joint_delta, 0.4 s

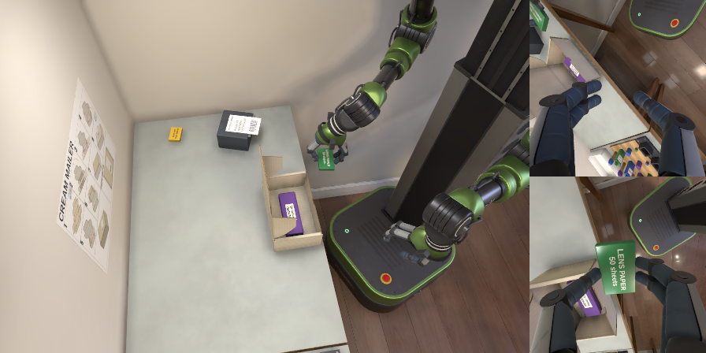R joints -24 -27 119 -35 -70 -119, 330 -178 123, 1 -1 -100, -85 53 -1, 45, tips 0 -31 145, 12 31 147, -12 31 147. L joints 2 -13 122 -11 -110 -83, 378 183 192, 11 -49 -87, -19 85 -50, 45, tips 0 31 145, 12 -30 147, -12 -31 147. Torso joints 780. Base. Camera 887 367 1180, -28 -47 -84, -85 53 -1

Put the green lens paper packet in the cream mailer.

R436506479480478560485t500509498i500492499m500492499 L500500500500500500501t500500500i500500500m500500500 B500500500
